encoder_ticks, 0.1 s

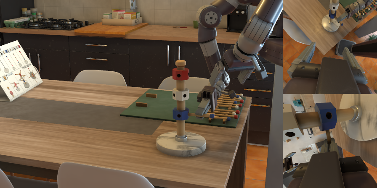R joints 13 63 50 87 -50 -77 70, 419 -98 886, 67 61 -42, -27 -33 -90, 11. L joints 19 20 40 83 -135 -58 44, 453 180 1099, 5 -62 -79, -100 -8 0, 94. Torso joints 845. Base. Camera 1072 1366 1445, -26 -92 -29, -96 27 -1
2191,2760,2621,3037,1481,1169,2840,11,2261,2272,2501,2989,514,1389,2552,94,845,0,0,2048

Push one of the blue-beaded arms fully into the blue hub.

2193,2759,2619,3036,1479,1172,2843,30,2260,2273,2501,2989,514,1389,2553,94,845,0,0,2048
